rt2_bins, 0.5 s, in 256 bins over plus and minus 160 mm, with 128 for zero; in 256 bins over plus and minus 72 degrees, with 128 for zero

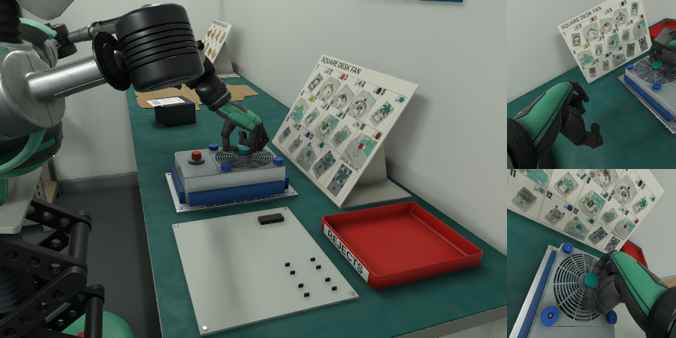R 541 -30 77, 0 1 -100, 96 -29 -1, 16, tips 17 25 107, 17 68 108, 6 44 67, -10 41 60, -22 40 54. L 465 244 170, -3 -30 -95, -100 10 0, 31, tips 16 -15 107, 16 -78 107, 6 -43 74, -10 -40 66, -22 -39 59. Base. Camera 288 -856 433, 29 86 -42, 95 -31 2

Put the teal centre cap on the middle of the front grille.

0 128 128 128 128 128 128 195 128 124 128 127 134 129 128 128 130 128 127 129 128 128 129 128 128 128 128 128 128 174 128 128 128 128 128 128 128 128 128 128 128 128 128 128 128 128 128 128
